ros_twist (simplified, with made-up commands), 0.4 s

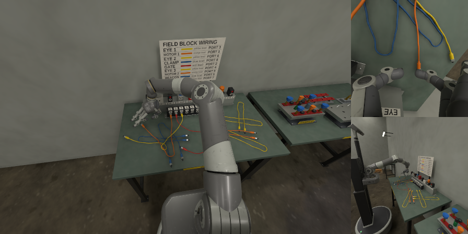R 703 241 79, -5 20 -98, -42 88 20, 25, tips 0 -25 158, 30 125 157, 0 23 160, -30 119 162. Base. Head -8 47. Camera 19 146 815, 67 -9 -73, -14 -99 0

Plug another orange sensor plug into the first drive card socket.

twist: {linear: {x: 0.004, y: 0.136, z: -0.008}, angular: {x: -0.13, y: -0.11, z: 0.22}}
gripper: {position: 0.025}
thumb: {thumb_x: 0.000, thumb_y: 0.000, thumb_z: 0.000}
index: {index_x: 0.000, index_y: 0.000, index_z: 0.000}
middle: {middle_x: 0.000, middle_y: 0.000, middle_z: 0.000}
ring: {ring_x: 0.000, ring_y: 0.005, ring_z: -0.003}
cmd_vel: {linear: {x: 0.000, y: 0.000}, angular: {z: 0.000}}
head: {pan: 0.00, tilt: 0.00}
